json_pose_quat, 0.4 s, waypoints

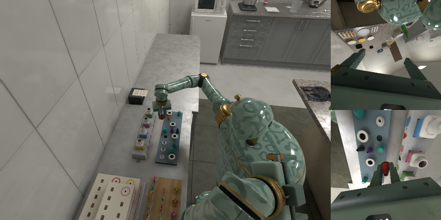R 411 -444 957, -1 0 -100, 100 8 -1, 20. L 183 264 1436, -84 -25 -48, -5 -84 54, 110. Base. Camera 483 421 1846, -8 -72 -69, -99 11 0
{"right": {"position": [0.411, -0.444, 0.957], "rotation": [0.003, -0.680, -0.733, 0.002], "gripper": 0.020}, "left": {"position": [0.183, 0.264, 1.436], "rotation": [0.234, 0.846, -0.158, -0.452], "gripper": 0.110}, "base": [0.000, 0.000, 0.000]}

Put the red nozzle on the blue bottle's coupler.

{"right": {"position": [0.488, -0.398, 0.983], "rotation": [0.001, -0.666, -0.746, -0.003], "gripper": 0.016}}
